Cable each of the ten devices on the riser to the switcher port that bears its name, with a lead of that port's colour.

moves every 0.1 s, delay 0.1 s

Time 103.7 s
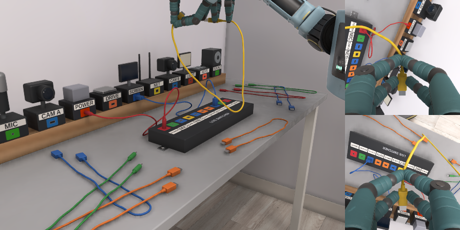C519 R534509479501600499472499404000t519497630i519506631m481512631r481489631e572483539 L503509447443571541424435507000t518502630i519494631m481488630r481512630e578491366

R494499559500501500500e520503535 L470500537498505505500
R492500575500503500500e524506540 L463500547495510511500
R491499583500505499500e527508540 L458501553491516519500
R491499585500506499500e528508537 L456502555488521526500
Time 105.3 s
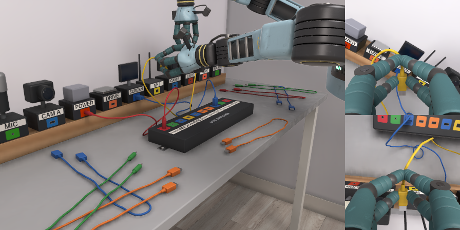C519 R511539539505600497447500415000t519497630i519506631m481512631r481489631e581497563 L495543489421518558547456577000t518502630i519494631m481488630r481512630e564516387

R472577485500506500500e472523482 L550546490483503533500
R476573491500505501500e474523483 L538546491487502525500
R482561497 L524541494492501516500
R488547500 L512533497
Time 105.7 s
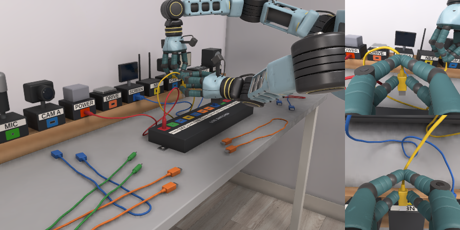C519 R502563534506600496441501419000t519497630i519506631m481512631r481489631e572504558 L511558487421500561561493579000t518502630i519494631m481488630r481512630e564526385

R494528500 L506520498
R498514500
L502503499
hold
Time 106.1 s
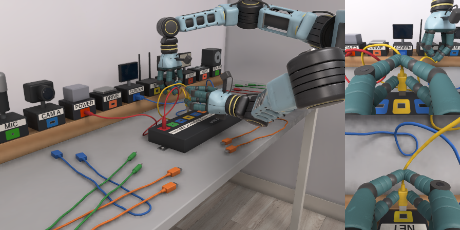C519 R499575535506600496440500420000t519497630i519506631m481512631r481489631e570508556 L514566487421496561561501579000t518502630i519494631m481488630r481512630e564532386

hold
hold
hold
hold
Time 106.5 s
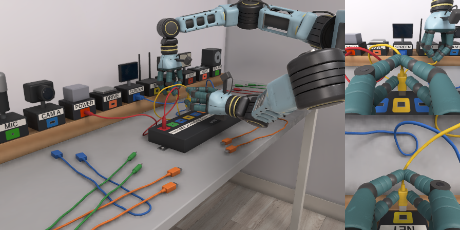C519 R499575535505600496440500420000t519497630i519506631m481512631r481489631e570508556 L514567487421497561561501579000t518502630i519494631m481488630r481512630e564532386

R501498498 L500499499
hold
hold
hold
hold
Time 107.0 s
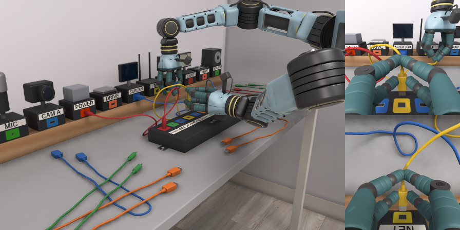C519 R499575534505600496440500420000t519497630i519506631m481512631r481489631e570508556 L514567487421497561561501579000t518502630i519494631m481488630r481512630e564532386

R496499503499500499500 L502503498500499500500
R492499506 L503507497
R491499508 L503510497
R492498506 L503511497501499501500
R494498505 L502511498
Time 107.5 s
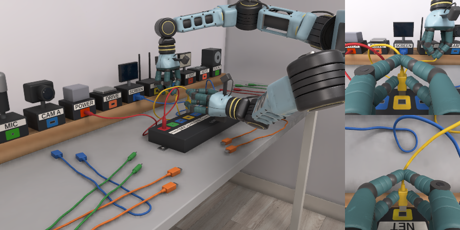C519 R497575536506600495440500420000t519497630i519506631m481512631r481489631e568509554 L514568486420497561561501580000t518502630i519494631m481488630r481512630e564533386

R495499504 L502510498
R495500504502501502500 L501508499500500500500
R496500503503501504500 L501507499
R497500503503500504500 L501507499
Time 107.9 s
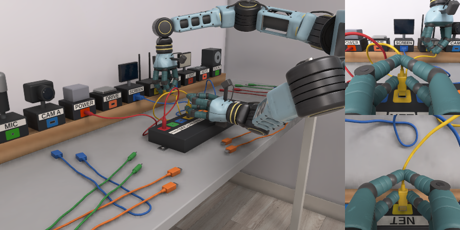C519 R494575538506600495439500420000t519497630i519506631m481512631r481489631e567510553 L514572486420496560560501580000t518502630i519494631m481488630r481512630e565536387

L500507500
L500506500
hold
hold
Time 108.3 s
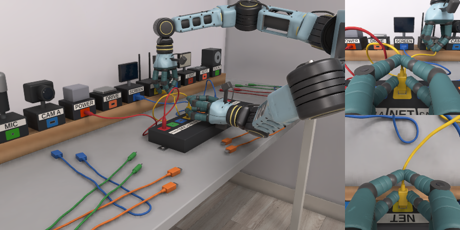C519 R494575538503600497440500420000t519497630i519506631m481512631r481489631e567510553 L514573486420496560560501580000t518502630i519494631m481488630r481512630e565537387

hold
R497499502501500501500 L500504499499500499500
R496499503 L500506499
R495499504 L501507499
R494499505 L501509499
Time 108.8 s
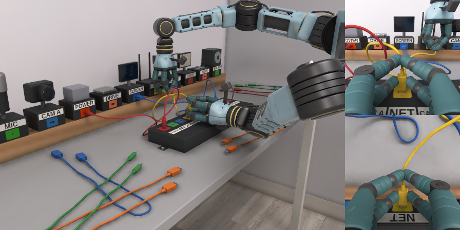C519 R494575538503600498440500420000t519497630i519506631m481512631r481489631e567510552 L515574486420496560560501580000t518502630i519494631m481488630r481512630e565537387

R493499506 L500510500
R492499507 L500511500
R492500507501501502500 L500511500499500498500
R492501506 L499511501
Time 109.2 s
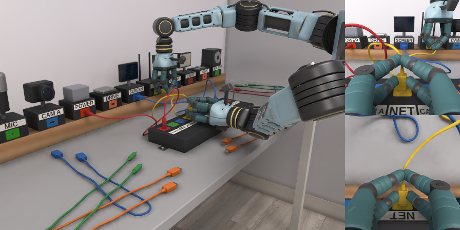C519 R493575538503600498440500420000t519497630i519506631m481512631r481488631e566510551 L515574485420495560560501580000t518502630i519494631m481488630r481512630e565538388

R493502506 L498510501
hold
R493502506 L498508501
R496501503 L499505501
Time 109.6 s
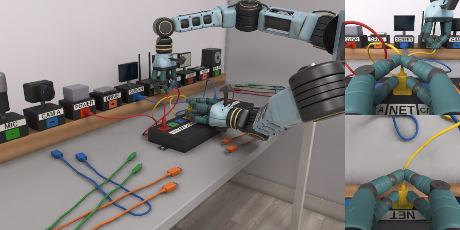C519 R493575539502600498439500421000t519497630i519506631m481512631r481488631e566511552 L514575486420496560560501580000t518502630i519494631m481488630r481512630e565538388

R499500501 L500503500
R501500500 L500500500
R501499499 L500499500
R501499499500500500500
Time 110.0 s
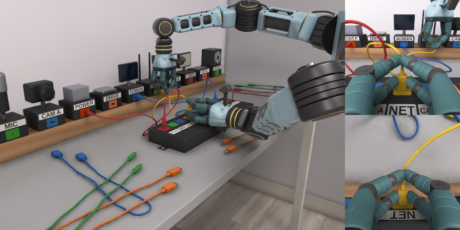C519 R493575539502600498439500421000t519497630i519506631m481512631r481488631e567510552 L514575486420497560560501580000t518502630i519494631m481488630r481512630e565537388

hold
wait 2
Rt500528479i500459462m500458466r500542466 Lt500472479i500542462m500541468r500460468
Rt500512491i500476483m500474484r500526484 L500499500t500489492i500524483m500525486r500476486
Rt500490500i500503498m500498498r500501498 Lt501510499i500497497m500501498r500499498
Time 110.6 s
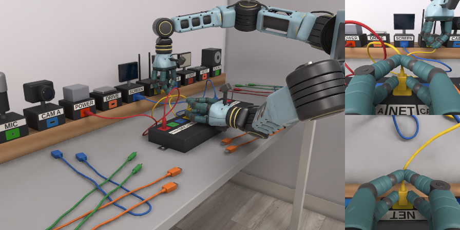C519 R493575539502600498439500421000t519497630i519506631m481512631r481488631e567510553 L514575486420497560560501580000t518502630i519494631m481488630r481512630e565537387

Rt500483501i500514500m500508500r500491500 L501499499t501518501i500486500m500492501r500509501
R501495500t500484502i500517501m500509500r500491500 L504499497i500483501m500491501r500509501
R502491500t500490501i500516501m500509500r500491500 L507499494i500487501m500492501r500509501
R502484499t500497500i500506500m500504500r500497500 L513499490i500495501m500496501r500504501
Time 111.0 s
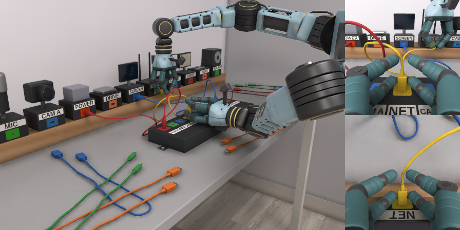C519 R493575539502600498439500421021t519481631i519518631m481519631r481481631e567510553 L515575486420498560560501580021t519519631i519482631m481481631r481519631e565537387

R502478499i500501500m500500501e500489496 L517499487m500499500r500501500
R503468498 L522496484m500501500r500499500
R503460498i500499500m500499500 L523491482
R503457498i500499500 L519479486501500497500
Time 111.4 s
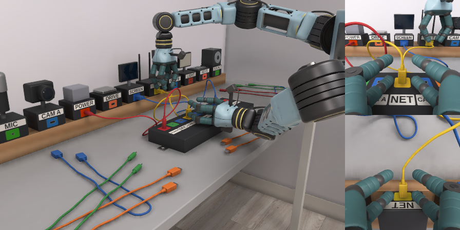C519 R493569539502600498439500421026t519480631i519522631m481521631r481479631e568507553 L519575482420498560560501580026t519521631i519479631m481478631r481522631e565537384

R503457496500501500500 L511466491503500492500
R502455489500504500500 L504454493507499480500
R502451480500508500500 L502446491512497468500
R502453466501512500500 L502444485516494456500
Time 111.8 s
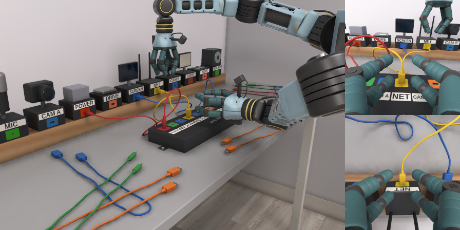C519 R493556538501600498438499421025t519480631i519521631m481521631r481479631e568502552 L523566479420502560560494580025t519521631i519479631m481479631r481521631e566531378

R502458454501515500500e493480474 L504444478519491449500
R503467445501517500500e491481470 L506449472519486446500
R502473440501518500500 L507453466519482445500
R503478438501517500500 L507458460517478447500
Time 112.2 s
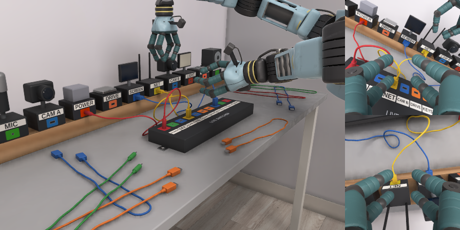C519 R493542526501600499428500431025t519480631i519521631m481521631r481479631e567496545 L523550473423532556539454580026t519521631i519479631m481479631r481521631e569516368

R503481438500516500500 L508461456515476450500
R503483441500512500500 L508465455511478459500
R502486448500509500500 L507470457507483470500
R502490464 L506480469504489482500
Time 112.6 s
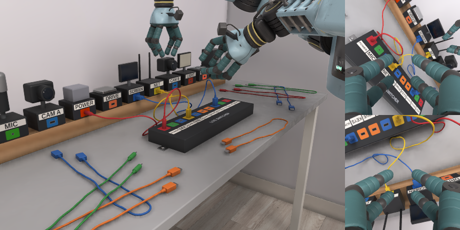C519 R494535505501600499416501446025t519480631i519521631m481521631r481479631e563492532 L525537458438564546484432572026t519521631i519479631m481479631r481521631e578503358

hold
hold
L500499499500499498500
hold
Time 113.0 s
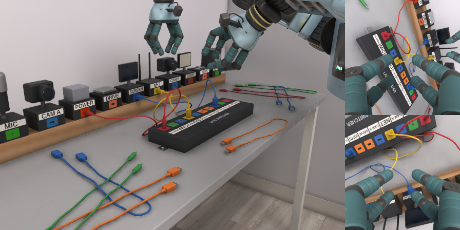C519 R494534498501600500414501448025t519480631i519521631m481521631r481479631e562492529 L526534452442569543471433568026t519521631i519479631m481479631r481521631e580502355

hold
L501500499
hold
hold
L501500500
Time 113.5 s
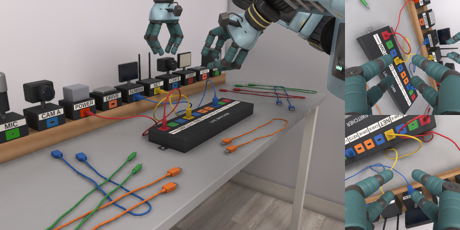C519 R494534498501600499414501448025t519480631i519521631m481521631r481479631e562492529 L526534452443570543470433568026t519521631i519479631m481479631r481521631e580502355

R501500501 L501501500
hold
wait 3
L501499500 B501502498
B503508493
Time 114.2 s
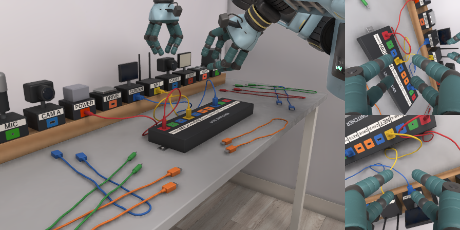C519 R494534498501600499414501448025t519480631i519521631m481521631r481479631e562492529 L526534452443570543470433568026t519521631i519479631m481479631r481521631e580502355

B507518484
B511528476
B515536468
B518544461
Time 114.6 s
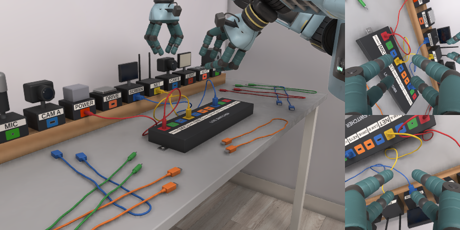C519 R494534498501600499412501452025t519480631i519521631m481521631r481479631e563492526 L524534451444570545473433570026t519521631i519479631m481479631r481521631e574502351

B521551455
B523556449
B526560445
B528563443
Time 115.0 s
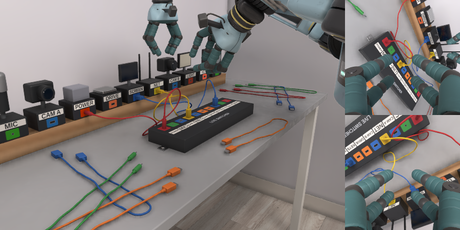C519 R493534496501600499407501463025t519480631i519521631m481521631r481479631e565492515 L517534445451570552482433572026t519521631i519479631m481479631r481521631e554502340

R501500499 B529565442
B528566441
B528565441
B527562444
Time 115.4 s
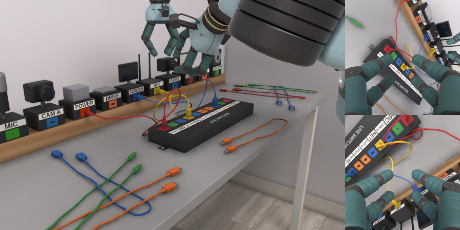C519 R491534493501600499402501479025t519480631i519521631m481521631r481479631e566492500 L506534439460570560494433574026t519521631i519479631m481479631r481521631e525502330

B525558448
B522553452
B520547457
B517540464
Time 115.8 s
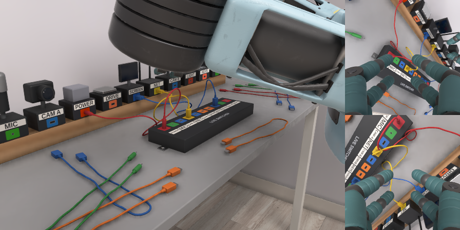C519 R489534491501600499400501495025t519480631i519521631m481521631r481479631e565492486 L495534435470570565506433574026t519521631i519479631m481479631r481521631e498502324

B513531472
B509522480
R503499501500500501500 B505513488
hold
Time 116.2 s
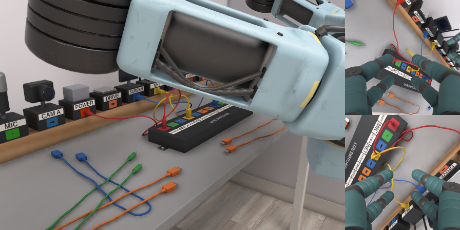C519 R488534490501600499400501504025t519480631i519521631m481521631r481479631e563492479 L489534433476570568512433573026t519521631i519479631m481479631r481521631e482502324

hold
hold
hold
hold
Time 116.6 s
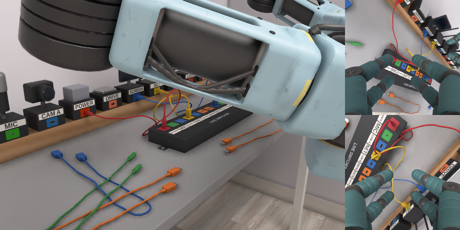C519 R489533490500600499400500504025t519480631i519521631m481521631r481479631e563492478 L490534434476570568513433573026t519521631i519479631m481479631r481521631e481502323

hold
hold
hold
R494504488500501500500 L497511491499498497500
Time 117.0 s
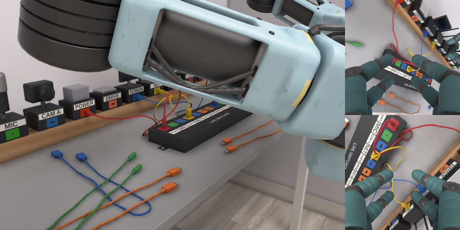C519 R488534490500600499400500504025t519480631i519521631m481521631r481479631e563492478 L489534434476570568513433573026t519521631i519479631m481479631r481521631e481502324

R486510476500502500500 L491523483497494493500
R476516460500506500500 L486535474492485483500
R469521450501510500500 L482542470486475474500
R466526445501515500500e468511469 L482544469481465467500
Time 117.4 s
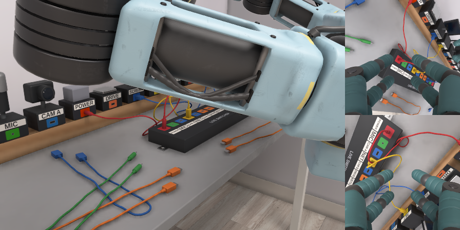C519 R483537483500600499400500508025t519480631i519521631m481521631r481479631e560493476 L486541429478575563500436577026t519521631i519479631m481479631r481521631e480504321

R466531445501518500500e467514466 L483545470477458465500
R468539448500520501500e469518467 L484545472474453467500
R472545453500519501500 L485547473472450471500
R478551463500517501500 L486549476472451476500e498506533
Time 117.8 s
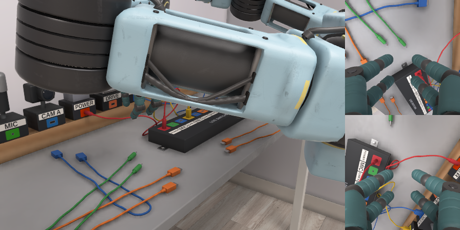C519 R472547466501600500404501526025t519480631i519521631m481521631r481479631e550497467 L481556419488593534446465576026t519521631i519479631m481479631r481521631e479507323

R484551473500514501500 L488551478473454482500
R490544482 L491546483479465488500
R495534489500505501500 L494539488486477494500
R499521494 L497525493
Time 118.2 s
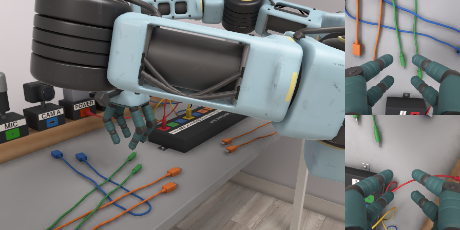C519 R467562458501600500408500540025t519480631i519521631m481521631r481479631e544504461 L477572412499600504412497547026t519521631i519479631m481479631r481521631e479510332

L500513496
hold
L501501499
L501500500500500500500
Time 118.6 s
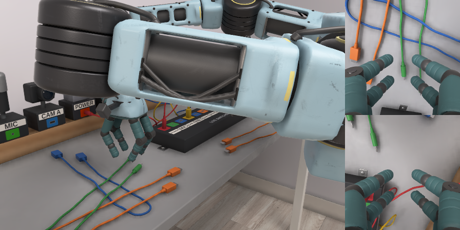C519 R466566456500600500409500541025t519480631i519521631m481521631r481479631e543506461 L476576410500600500409500541026t519521631i519479631m481479631r481521631e478512334

hold
L501501500500499500500
L501511498503496499500
L500523497506493498500
L501532497507493497500
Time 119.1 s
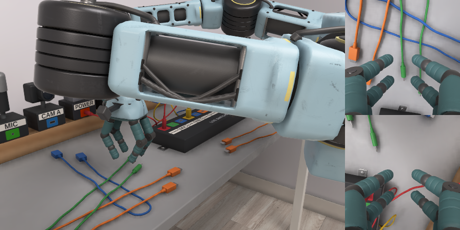C519 R466566457500600500409500541025t519480631i519521631m481521631r481479631e543506461 L476578410500600501408500539026t519521631i519479631m481479631r481521631e478513334

L501534498506494498500e498516492
L501528499e499511498
L502521500
L502513500
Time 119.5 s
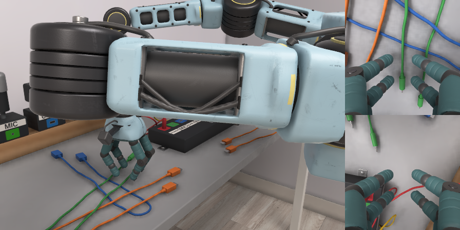C519 R466566456500600500409500541025t519480631i519521631m481521631r481479631e543506461 L476589410502600507406500534026t519521631i519479631m481479631r481521631e478518331

hold
hold
hold
hold
Lt500483498i500499500
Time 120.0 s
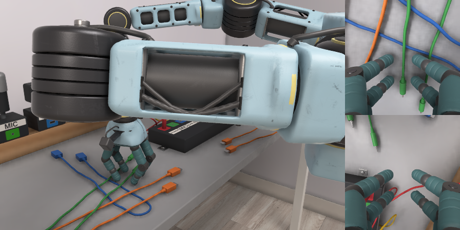C519 R466566456500600500409500541025t519480631i519521631m481521631r481479631e543506461 L476590410502600507406500533025t519521631i519480631m481479631r481521631e478519331

Lt500479497i500511500
Lt499479496i500515497
Lt499486496
Lt500497499
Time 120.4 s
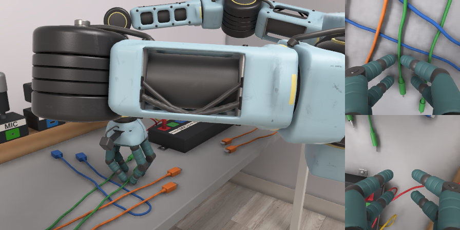C519 R467566456500600500409500541025t519480631i519521631m481521631r481479631e543507461 L477590410502600507406500533000t519502628i519485631m481479631r481521631e478519331

Lt500500499
Lt500501499
hold
hold
